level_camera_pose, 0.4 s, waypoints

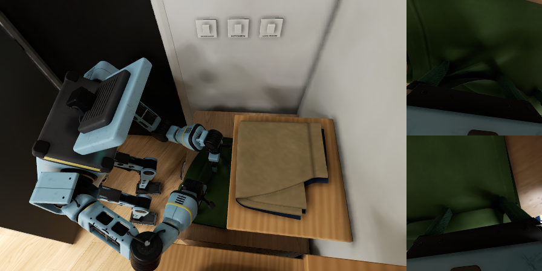R -137 1176 331, 3 100 -1, -41 1 -91, 110. L -48 1175 552, 4 100 -1, -21 0 -98, 110. Base. Camera 1817, -9 86 51, 99 10 0
R466794333503600499459501409110 L488794388504600499479500402110 B500500500

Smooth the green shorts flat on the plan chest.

R458794334504600499461501408110 L480794389506600498471500404110
